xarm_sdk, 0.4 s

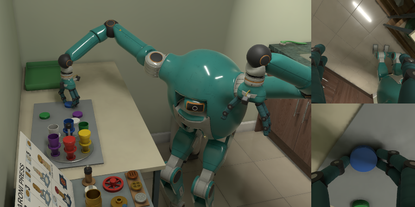R 317 -617 787, -1 0 -100, 0 100 0, 46, tips 0 -32 146, 12 31 147, -12 31 147. L 446 341 1092, 0 0 -100, 0 -100 0, 126, tips 0 75 145, 12 -74 147, -12 -74 147. Base. Camera 1442 591 1692, -75 -45 -49, -54 84 5
right.set_servo_cartesian([317.3, -617.0, 786.6, 179.8, -0.4, -180.0])
right.set_gripper_position(310)
right.move_thumb(0.0, -32.0, 145.6)
right.move_index(11.5, 31.2, 146.8)
right.move_middle(-11.5, 31.0, 147.0)
left.set_servo_cartesian([446.3, 340.6, 1092.0, -179.8, -0.1, 0.0])
left.set_gripper_position(850)
left.move_thumb(0.0, 75.1, 145.4)
left.move_index(11.5, -74.1, 146.5)
left.move_middle(-11.5, -74.1, 146.5)
base.move(0.0, 0.0, 0.0)

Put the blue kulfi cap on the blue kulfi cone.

right.set_servo_cartesian([332.0, -602.9, 818.5, 179.8, -0.4, -175.2])
right.set_gripper_position(177)
right.move_thumb(0.0, -5.8, 136.6)
right.move_index(11.5, 11.1, 141.1)
right.move_middle(-11.5, 9.8, 140.5)
left.set_servo_cartesian([446.3, 340.6, 1092.1, -179.8, -0.1, 0.0])
